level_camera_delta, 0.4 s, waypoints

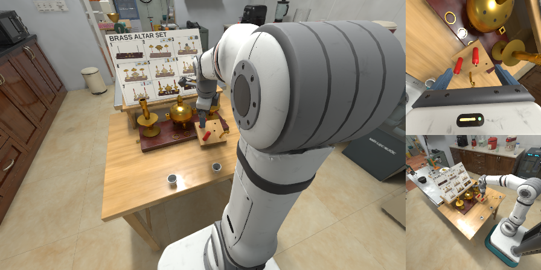R 13 384 538, 0 96 28, 23 -27 93, 101. Base. Head -23 43. Camera 550, 0 68 73, 100 0 0

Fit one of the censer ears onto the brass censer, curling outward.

R505517478506442501507 B500500500
